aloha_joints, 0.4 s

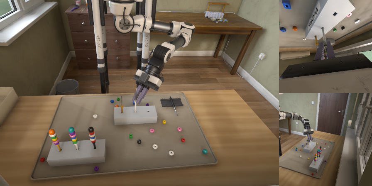R joints -94 83 95 135 -85 -46 6, 658 38 895, 51 -50 -70, 71 70 1, 11. Torso joints 616. Base. Camera 1180 -34 1366, -76 12 -63, 11 99 5
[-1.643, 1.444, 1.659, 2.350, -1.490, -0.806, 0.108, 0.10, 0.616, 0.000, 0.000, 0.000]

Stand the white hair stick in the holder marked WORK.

[-1.643, 1.438, 1.691, 2.345, -1.466, -0.787, 0.112, 0.00, 0.616, 0.000, 0.000, 0.000]
